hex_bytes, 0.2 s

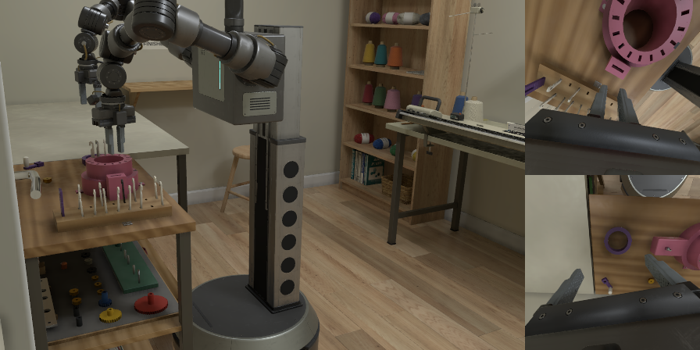R -605 311 1896, 0 100 0, 66 0 -75, 110. L -413 375 1487, 0 100 0, 72 0 69, 20. Base. Camera 531, 0 29 96, 100 -2 0

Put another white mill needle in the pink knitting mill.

8008008008008008000005717EB88480880C9E3D14800800800
